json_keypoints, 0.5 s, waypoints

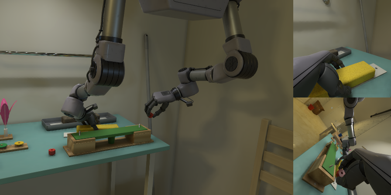R 232 -66 123, 39 32 -87, 7 93 37, 18, tips 15 30 124, 22 64 125, 5 63 125, -12 43 56, -28 40 50. L 378 144 32, 0 -55 -84, -94 29 -19, 53, tips 15 -12 125, 24 -81 126, 5 -79 125, -13 -77 121, -34 -76 110. Base. Camera -690 556 431, 83 -53 -20, -52 -85 7
{"right": {"points": [185.5, -103.8, 227.1, 230.5, -83.3, 116.2, 233.0, -48.3, 130.1], "thumb": [14.8, 30.4, 124.3], "index": [21.9, 63.6, 125.0], "middle": [5.0, 62.6, 124.8], "ring": [-11.8, 43.2, 55.7], "little": [-27.7, 40.0, 50.3]}, "left": {"points": [378.2, 209.5, 132.2, 343.8, 154.2, 24.9, 412.7, 133.1, 38.8], "thumb": [14.9, -12.1, 124.6], "index": [23.6, -81.5, 125.6], "middle": [5.0, -79.5, 125.2], "ring": [-13.4, -76.8, 121.5], "little": [-34.2, -76.1, 109.5]}, "base": [0.0, 0.0, 0.000]}

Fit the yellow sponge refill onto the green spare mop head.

{"right": {"points": [185.5, -103.8, 227.2, 231.1, -76.3, 119.1, 232.6, -55.3, 127.4], "thumb": [16.7, 47.8, 118.7], "index": [20.9, 53.3, 121.8], "middle": [5.0, 54.5, 121.8], "ring": [-11.6, 43.5, 55.3], "little": [-27.4, 39.7, 50.6]}, "left": {"points": [374.9, 210.0, 147.2, 352.2, 151.0, 42.0, 400.4, 136.7, 52.1], "thumb": [15.8, -32.4, 121.3], "index": [22.6, -68.3, 123.4], "middle": [5.0, -71.1, 123.9], "ring": [-13.4, -72.3, 121.1], "little": [-33.1, -73.4, 109.5]}, "base": [-0.1, 0.1, 0.000]}
